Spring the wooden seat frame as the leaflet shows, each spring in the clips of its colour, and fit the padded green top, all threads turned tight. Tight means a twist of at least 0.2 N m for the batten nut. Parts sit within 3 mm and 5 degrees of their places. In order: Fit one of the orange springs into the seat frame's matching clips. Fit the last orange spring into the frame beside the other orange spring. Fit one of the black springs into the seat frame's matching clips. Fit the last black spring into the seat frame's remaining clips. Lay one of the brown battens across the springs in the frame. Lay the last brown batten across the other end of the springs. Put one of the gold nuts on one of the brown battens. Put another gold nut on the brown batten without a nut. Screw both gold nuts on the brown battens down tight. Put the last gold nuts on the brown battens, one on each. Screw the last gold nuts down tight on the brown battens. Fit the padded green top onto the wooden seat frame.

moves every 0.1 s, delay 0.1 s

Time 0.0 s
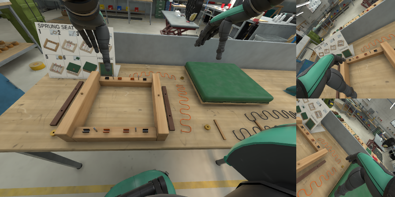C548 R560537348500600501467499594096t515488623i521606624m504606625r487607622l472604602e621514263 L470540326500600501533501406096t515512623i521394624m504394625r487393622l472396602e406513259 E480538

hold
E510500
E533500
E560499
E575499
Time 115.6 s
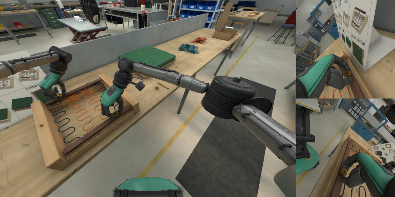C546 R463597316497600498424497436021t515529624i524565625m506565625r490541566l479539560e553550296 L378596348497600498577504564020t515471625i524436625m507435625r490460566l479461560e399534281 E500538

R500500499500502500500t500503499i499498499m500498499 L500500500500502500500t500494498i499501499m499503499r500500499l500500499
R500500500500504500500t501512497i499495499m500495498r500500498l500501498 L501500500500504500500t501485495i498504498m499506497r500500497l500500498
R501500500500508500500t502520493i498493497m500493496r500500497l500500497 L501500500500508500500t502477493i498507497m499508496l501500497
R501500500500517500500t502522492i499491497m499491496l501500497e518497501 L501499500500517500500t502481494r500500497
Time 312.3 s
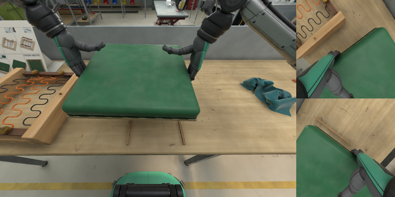C551 R522557332417556506556583501096t515464606i521632605m504630608r487631604l470624585e605541272 L453554334583556501556417496096t515536606i521368605m504371609r488368604l470376584e385512253 E500538

R471492473500499504500i500476513r500492505 L492492474501502496500r500510507
R479494483l499502497 L500494483i500523513r500511507
Ri500475513l500500499 Lm500501500
Rl500500501 L511496496500501497500i500524513
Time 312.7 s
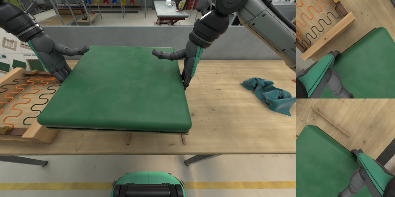C551 R514555323417556506556583500096t515464606i521631606m504630608r488631604l469625583e604541274 L445553325583556500556417495096t515536606i521368605m504370609r487368603l470376584e379516244 E500538

L511497496i500525513
R490496495 Lr501512507
Ri500475513
Rr499492505 Li499525513r500512507
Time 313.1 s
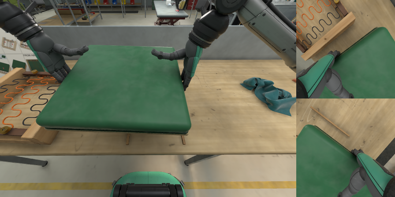C551 R514555323417556506556583500096t515464606i521630606m504630608r488631604l469625583e603541273 L445553325583556500556417496096t515536606i521369606m504371608r488369604l470376584e379515244 E500538

Lm500499500 B500502500
Lr500511507 B500503500
Rr500492505 B500505500
Ri500475514 B500506500
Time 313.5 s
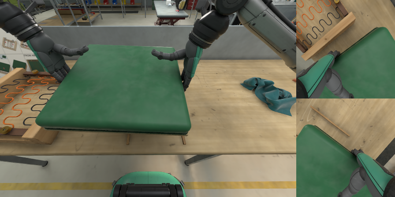C551 R514555323417556506556583500096t515464606i521630606m504630608r487631604l469625583e603541273 L445553325583556500556417496096t515536606i521371607m504370609r487370605l470376584e379515244 E500538

Li500523512r501509506 B500508500
B500508500
B500509500
B500510500
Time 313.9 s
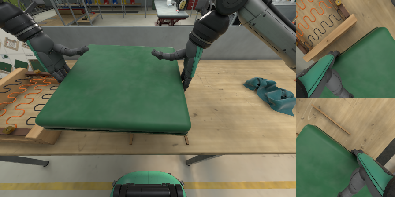C551 R514555323417556506556583500096t515464606i521631606m504630608r487631605l469625583e604541273 L445553325583556500556417496096t515536606i521371607m504370609r487370605l470376584e379515244 E500538

Ri500475513 B500511500
Lr501508506 B500511500
B500510500
Li500522512 B500510500
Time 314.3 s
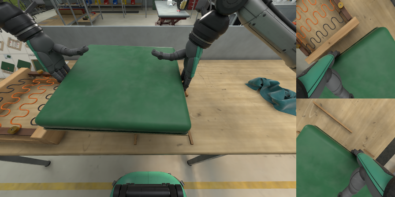C551 R514555323417556506556583500096t515464606i521630606m504630608r487630605l469625583e603541273 L445553325583556500556417496096t515536606i521371607m504370609r488370605l470376584e379515244 E500538

Ri500475513 Lr500509505 B500509500
Lr500509505 B500509499
B500508500
Ri500474513r500493504 B500506500
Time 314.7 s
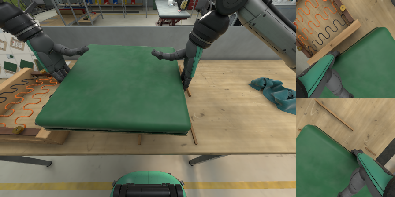C551 R514555323417556506556583500096t515464606i521630607m504630608r487630605l469625583e604541273 L445553325583556500556417496096t515536606i521370607m504370609r488370605l470376584e379515244 E500538

Lr500508505 B500504500
B500503500
R491495496501499504500 Lr500508505
Ri500475513 B500501500
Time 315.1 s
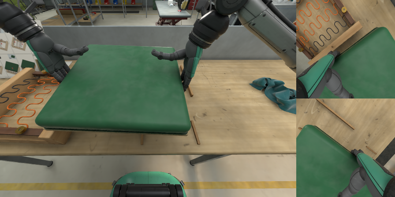C551 R514555323417556506556583500096t515464606i521630607m504630608r487630605l469625583e604541273 L445553325583556500556417496096t515536606i521370607m504370609r488370605l470376584e379515244 E500538

Rr500494504 B500502500
Lr500508504 B500504500
B500505500
Li500523513 B500506500
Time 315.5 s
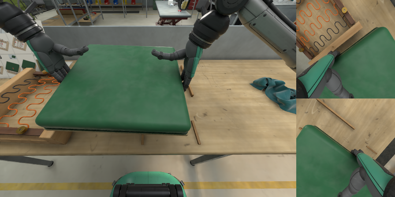C551 R514555323417556506556583500096t515464606i521630607m504630608r487630605l469625583e603541273 L445553325583556500556417496096t515536606i521370607m504370609r488369605l470376584e379515244 E500538

B500507500
Li500523513r500507505 B500508500
Rr500495503 B500509500
B500510500
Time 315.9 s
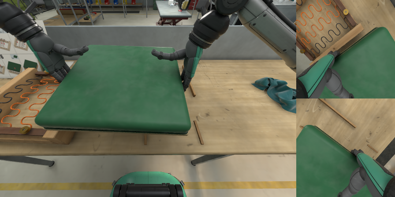C551 R514555323417556506556583500096t515464606i521630607m504630608r487630605l469625583e603541273 L445553325583556500556417496096t515536606i521369606m504370609r488370604l470376584e379516244 E500538

Li500524513 B500511499
B500511499
Li500525513 B500511500
B500510500
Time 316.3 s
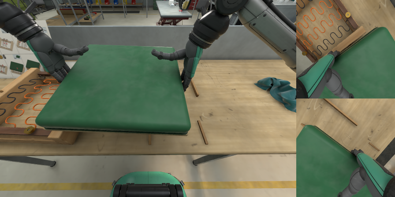C551 R514555323417556506556583500096t515464606i521630607m504630608r488631605l469625583e604541273 L445553325583556500556417496096t515536606i521369606m504370609r488369604l470376584e379516244 E500538

B500509500
B500508500
B500507500
B500506500
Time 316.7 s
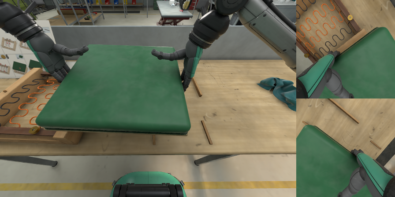C551 R514555323417556506556583500096t515464606i521630607m504630608r488631605l469625583e604541273 L445553325583556500556417496096t515536606i521370606m504370609r488369604l470376584e379516244 E500538

Li500525513 B500505500
B500504500
hold
Rr500495503
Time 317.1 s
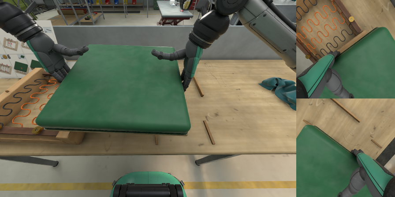C551 R514555323417556506556583500096t515464606i521630607m504630608r488631605l469625583e604541273 L445553325583556500556417496096t515536606i521370607m504370609r488369604l470376584e379516244 E500538

B500501500
B500503500
Ri500475513 B500505500
B500507500
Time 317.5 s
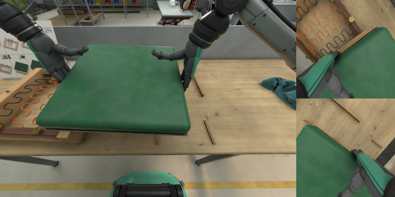C551 R514555323417556506556583500096t515464606i521630607m504630608r488631604l469625583e603541273 L445553325583556500556417496096t515536606i521370607m504370609r488369604l470376584e379516244 E500538

B500508500
B500509500
B500509500
Li500526512 B500510500
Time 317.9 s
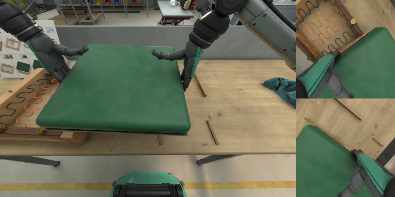C551 R514555323417556506556583500096t515464606i521630607m504630608r488631604l469625583e604541273 L445553325583556500556417496096t515536606i521370607m504370609r488369604l470376584e379516244 E500538

B500510500
B500511500
Li500524512 B500510500
Li500523512 B500510500
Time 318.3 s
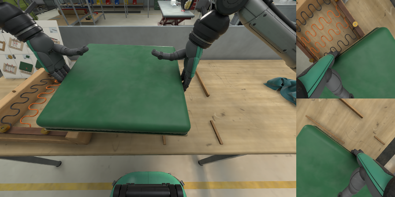C551 R514555323417556506556583500096t515464606i521630607m504630608r488631604l469625583e603541273 L445553325583556500556417496096t515536606i521372607m504370609r488370605l470376584e379516244 E500538

B500509500
Li500522512 B500508500
B500507500
B500506500
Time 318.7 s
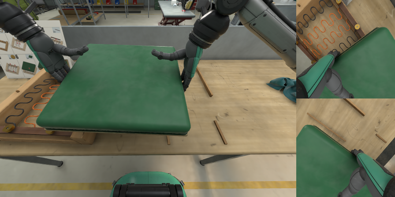C551 R514555323417556506556583500096t515464606i521630607m504630608r488631604l469625583e604541273 L445553325583556500556417496096t515536606i521371607m504370609r488370605l470376584e379515244 E500538

B500504499
Lr500507504 B500502500
Li500523512
B500501500
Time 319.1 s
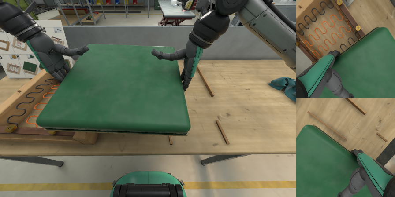C551 R514555323417556506556583500096t515464606i521630607m504630608r488631604l469625583e604541273 L445553325583556500556417496096t515536606i521371607m504370609r488369605l470376584e380516244 E500538

B500503500
B500505500
B500506500
B500507500
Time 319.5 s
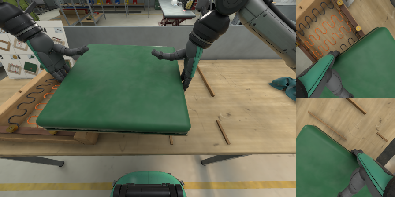C551 R514555323417556506556583500096t515464606i521630607m504630608r488631604l469625583e603541273 L445553325583556500556417496096t515536606i521370607m504370609r488369604l470376584e379516244 E500538

B500508500
Li500522512 B500509500
Lr499506504 B500509500
B500510500
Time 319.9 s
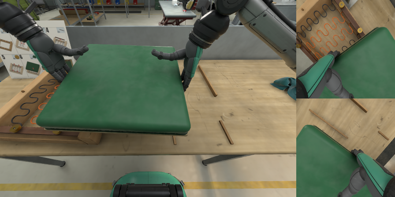C551 R514555323417556506556583500096t515464606i521630607m504630608r488631604l469625583e603541273 L445553325583556500556417496096t515536606i521370607m504370609r488369604l470376584e379516244 E500538

B500510499
B500511499
Lr500507504 B500510500
B500510500
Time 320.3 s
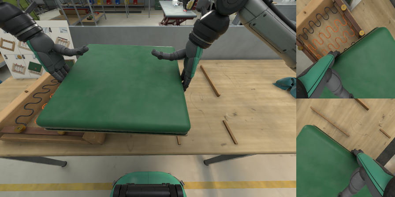C551 R514555323417556506556583500096t515464606i521630607m504630608r488631604l469625583e604541273 L445553325583556500556417496096t515536606i521370607m504370609r487369604l470376584e379516244 E500538

B500509500
B500508500
B500507500
B500506500
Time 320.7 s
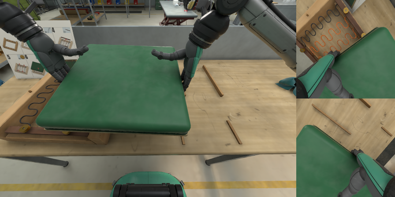C551 R514555323417556506556583500096t515464606i521630607m504630608r488631604l469625583e603541273 L445553325583556500556417496096t515536606i521370607m504370609r487369604l470376584e379516244 E500538

B500504500
B500502500
hold
B500501500
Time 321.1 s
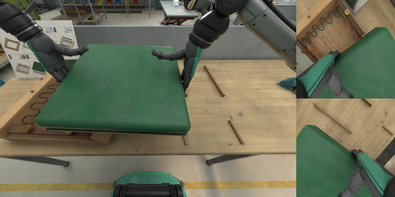C551 R514555323417556506556583500096t515464606i521630607m504630608r488631604l469625583e604541273 L445553325583556500556417496096t515536606i521370607m504370609r487369604l470376584e380516244 E500538

Li501522513r501506505 B500502500
B500504500
Ri500476513 Li501523513 B500506500
Rr499494504 Lr500508505 B500507500
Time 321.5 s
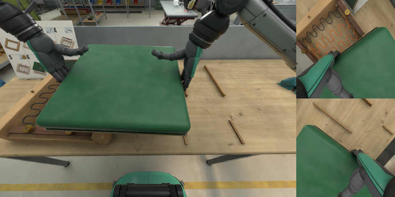C551 R514555323417556506556583500096t515464606i521630607m504630608r488631604l469625583e603541273 L445553325583556500556417496096t515536606i521369606m504370609r488368604l470376584e379516244 E500538

B500508500
Ri500475513 Li500525513 B500509500
Lr499509505 B500510500
Li500525513 B500510500
